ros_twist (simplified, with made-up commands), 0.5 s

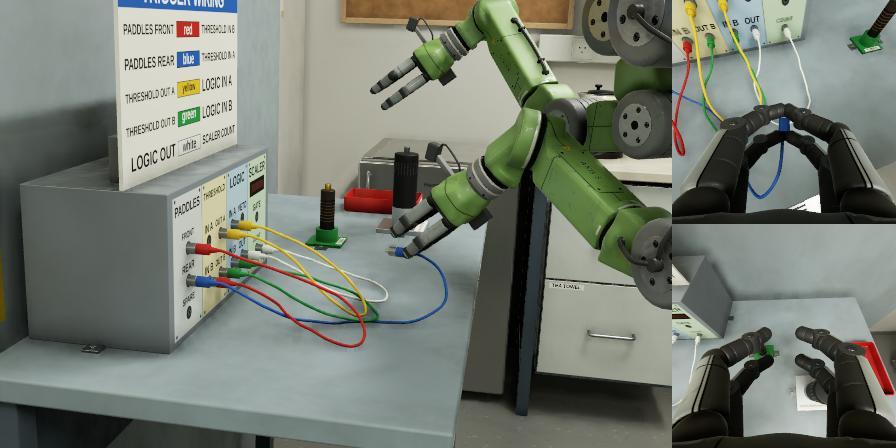R 494 -470 1166, 79 0 -62, 0 -100 0, 26, tips 18 -21 147, 18 21 147, -18 21 146, -18 -21 147. L 389 -62 984, 70 -25 -67, -33 -94 1, 0, tips 18 4 144, 18 -4 145, -18 -9 146, -18 10 146. Base. Camera 246 1156 1300, 20 -95 -23, -98 -21 3

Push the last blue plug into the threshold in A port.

right_twist: {linear: {x: 0.000, y: 0.001, z: 0.000}, angular: {x: 0.00, y: 0.00, z: 0.00}}
right_gripper: {position: 0.026}
right_thumb: {thumb_x: 0.000, thumb_y: 0.000, thumb_z: 0.000}
right_index: {index_x: 0.000, index_y: 0.000, index_z: 0.000}
right_middle: {middle_x: 0.000, middle_y: 0.000, middle_z: 0.000}
right_ring: {ring_x: 0.000, ring_y: 0.000, ring_z: 0.000}
left_twist: {linear: {x: 0.115, y: 0.175, z: 0.070}, angular: {x: -0.01, y: -0.09, z: 0.40}}
left_gripper: {position: 0.000}
left_thumb: {thumb_x: 0.000, thumb_y: 0.000, thumb_z: 0.000}
left_index: {index_x: 0.000, index_y: 0.000, index_z: 0.000}
left_middle: {middle_x: 0.000, middle_y: 0.000, middle_z: 0.000}
left_ring: {ring_x: 0.000, ring_y: 0.000, ring_z: 0.000}
cmd_vel: {linear: {x: 0.000, y: 0.000}, angular: {z: 0.000}}
